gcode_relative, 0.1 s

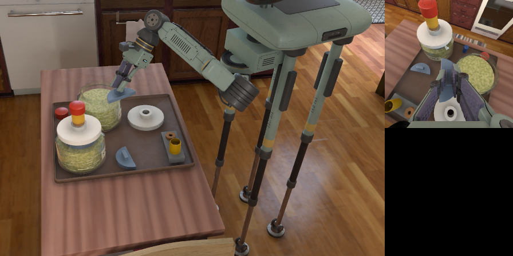R 690 -36 207, 59 9 -80, 15 -99 0, 13. Base. Camera 1155 1118 1060, -43 -64 -64, -86 50 9

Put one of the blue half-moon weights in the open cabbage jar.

G91 G1 X6.5 Y-19.6 Z2.1 A0.1 B0.1 C-3.9 S0.0
